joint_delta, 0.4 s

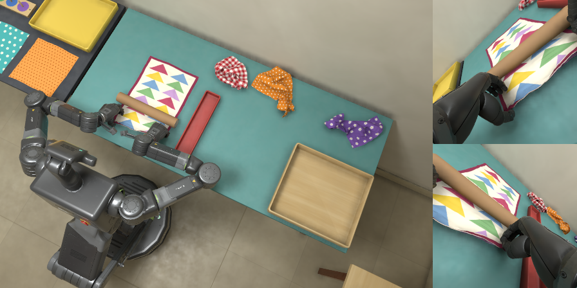R joints 85 41 -81 137 44 -99 90, 412 -105 40, 3 0 -100, 100 -1 3, 0, tips 16 54 118, 20 58 125, 3 56 124, -12 54 122, -27 55 109. L joints 71 41 -69 139 38 -104 80, 403 113 28, 2 0 -100, -100 3 -2, 48, tips 15 -16 124, 21 -79 125, 4 -79 125, -12 -79 122, -28 -81 110. Torso joints 185. Base. Camera 71 -559 1626, 25 11 -96, 43 -90 1

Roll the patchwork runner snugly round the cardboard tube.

Rt504515492i500484493m501494497r500500500l500500500 L490505492506489520486477t501488499i500509500m500507500r500506500l500505500 B500500500
